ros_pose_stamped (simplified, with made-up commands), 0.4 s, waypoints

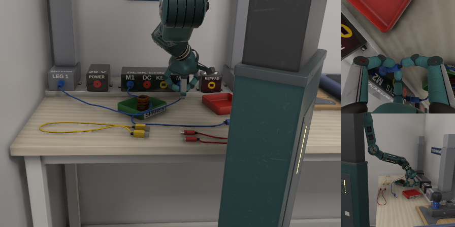R 257 -357 811, 17 -27 -95, 49 86 -16, 17, tips 0 -17 136, 16 9 136, -13 8 135. Base. Camera -233 637 1189, 43 -82 -38, -88 -48 4
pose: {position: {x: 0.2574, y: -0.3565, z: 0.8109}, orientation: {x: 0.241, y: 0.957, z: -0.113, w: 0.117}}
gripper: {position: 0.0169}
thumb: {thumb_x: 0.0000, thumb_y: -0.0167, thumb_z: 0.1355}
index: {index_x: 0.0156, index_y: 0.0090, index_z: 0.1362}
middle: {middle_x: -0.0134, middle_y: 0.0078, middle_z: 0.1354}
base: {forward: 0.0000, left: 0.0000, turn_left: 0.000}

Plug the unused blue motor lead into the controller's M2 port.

pose: {position: {x: 0.2577, y: -0.3571, z: 0.8110}, orientation: {x: 0.241, y: 0.957, z: -0.113, w: 0.117}}
gripper: {position: 0.0008}
thumb: {thumb_x: 0.0000, thumb_y: -0.0095, thumb_z: 0.1313}
index: {index_x: 0.0051, index_y: 0.0027, index_z: 0.1288}
middle: {middle_x: -0.0043, middle_y: 0.0027, middle_z: 0.1292}
base: {forward: 0.0003, left: 0.0000, turn_left: 0.000}
